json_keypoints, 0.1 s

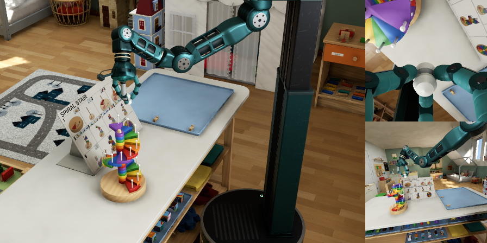R 585 213 355, -6 -7 -100, -7 -99 8, 24, tips 0 -22 152, 17 10 152, -17 10 152. Base. Camera 441 1986 1327, -3 -85 -52, -100 4 1
{"arm": {"points": [592.5, 221.7, 474.1, 586.3, 235.1, 352.9, 583.3, 191.2, 356.3], "thumb": [0.0, -21.6, 151.8], "index": [17.3, 10.0, 151.9], "middle": [-16.9, 9.8, 152.2]}, "base": [0.0, 0.0, 0.000]}

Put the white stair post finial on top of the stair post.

{"arm": {"points": [590.7, 278.6, 477.4, 587.2, 289.6, 357.1, 585.3, 260.8, 358.0], "thumb": [0.0, -11.1, 147.3], "index": [6.8, 1.5, 146.4], "middle": [-6.4, -0.7, 145.7]}}
